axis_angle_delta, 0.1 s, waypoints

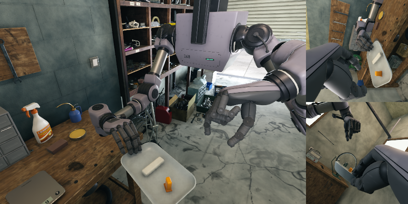R 589 58 343, 15 79 -60, 2 60 80, 0, tips 15 42 124, 21 54 126, 5 55 125, -11 55 122, -29 50 110. L 531 279 475, 63 -5 -77, -9 99 -14, 22, tips 15 -21 124, 23 -73 125, 5 -43 74, -11 -40 66, -27 -38 59. Base. Camera 837 353 709, -66 -58 -47, -65 76 -3

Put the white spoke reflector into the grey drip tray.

right position: 1.0 -2.2 -1.6; rotation: 0.00 -0.02 -1.00 4.3; thumb: 0.2 2.2 -1.0; index: -0.2 -2.0 -1.0; middle: 0.0 -0.4 -0.2; ring: 0.0 -0.5 -0.3; little: 0.0 0.1 0.0
left position: 0.0 0.0 0.0; rotation: 0.71 -0.52 0.48 0.6; gripper: 2.2; thumb: 0.0 0.0 0.0; index: -0.1 0.1 0.0; middle: 0.0 -0.1 0.0; ring: 0.0 0.0 0.0; little: 0.0 0.0 0.0
base: 0.0 0.0 0.0
